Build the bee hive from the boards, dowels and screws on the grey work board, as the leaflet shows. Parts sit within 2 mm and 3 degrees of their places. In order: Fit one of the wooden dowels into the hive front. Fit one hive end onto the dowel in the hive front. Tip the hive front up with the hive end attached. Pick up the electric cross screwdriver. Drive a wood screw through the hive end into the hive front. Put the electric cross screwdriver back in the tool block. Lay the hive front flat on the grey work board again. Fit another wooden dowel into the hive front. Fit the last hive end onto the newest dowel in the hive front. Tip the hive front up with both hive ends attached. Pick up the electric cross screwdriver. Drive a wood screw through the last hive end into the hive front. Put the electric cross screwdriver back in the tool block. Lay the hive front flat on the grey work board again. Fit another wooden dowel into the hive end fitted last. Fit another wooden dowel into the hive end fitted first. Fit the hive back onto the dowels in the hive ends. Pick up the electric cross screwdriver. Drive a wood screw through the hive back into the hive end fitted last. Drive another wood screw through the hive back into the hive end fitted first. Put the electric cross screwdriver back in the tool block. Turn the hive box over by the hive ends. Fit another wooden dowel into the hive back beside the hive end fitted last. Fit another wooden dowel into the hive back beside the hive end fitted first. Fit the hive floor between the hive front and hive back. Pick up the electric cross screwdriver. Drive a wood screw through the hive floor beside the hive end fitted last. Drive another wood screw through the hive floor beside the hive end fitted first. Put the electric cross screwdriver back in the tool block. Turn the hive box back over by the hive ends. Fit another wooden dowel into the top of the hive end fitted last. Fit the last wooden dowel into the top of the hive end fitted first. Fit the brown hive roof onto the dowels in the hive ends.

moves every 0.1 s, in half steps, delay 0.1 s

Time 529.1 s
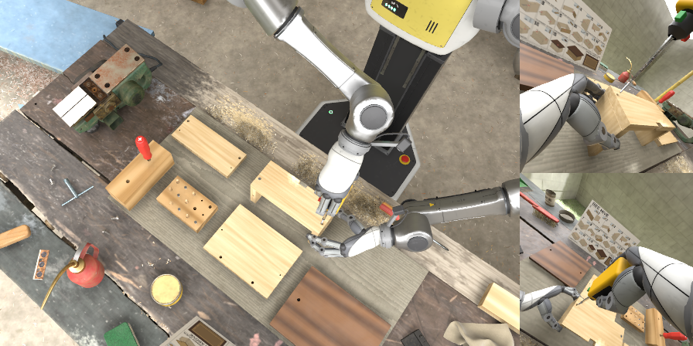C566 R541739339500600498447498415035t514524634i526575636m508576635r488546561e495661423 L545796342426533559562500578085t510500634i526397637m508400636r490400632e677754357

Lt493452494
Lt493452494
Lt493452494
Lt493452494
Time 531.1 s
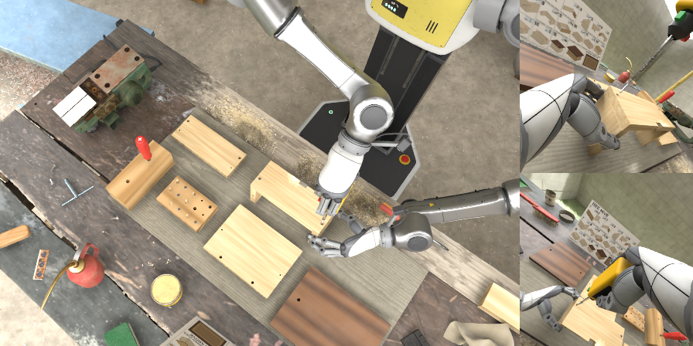C566 R541739339500600498447498415035t514524634i526575636m508576635r488546561e495661423 L545796342426533559562500578085t510500634i525397637m507400636r490400632e677755358

Lt493452494
Lt492452494
R499500504 Lt492452494
R499504504 Lt492452494
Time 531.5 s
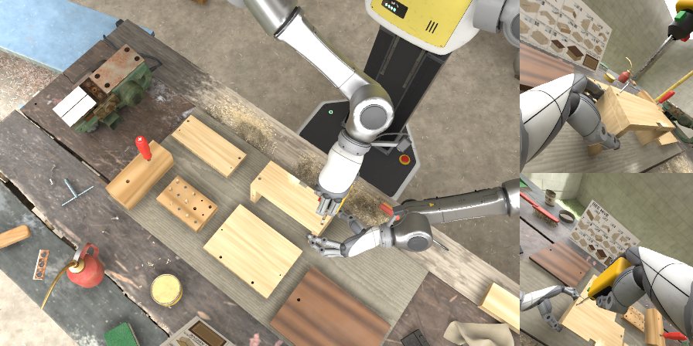C566 R541739339500600498447498415035t514524634i526575636m508576635r488546561e495661423 L545796342426533559562500578085t510500634i525397637m507400636r490400632e677755357

R501506504 Lt492452494
R501506504 Lt492452494
R501506504 Lt492451494
R501508504 Lt492452494
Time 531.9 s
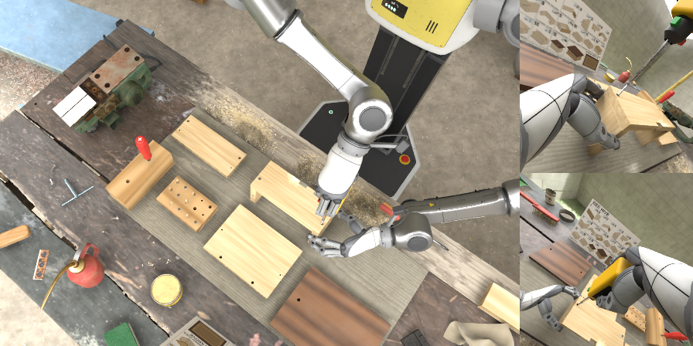C566 R541742339500600498447498415035t514524634i526575636m508576635r488546561e495663423 L545796342426533559562500578085t510500634i525397637m507400636r490400632e677754357

R499510504 Lt492451494
R499512504 Lt492452494
R501514504 Lt492451494
R501512504 Lt492451494
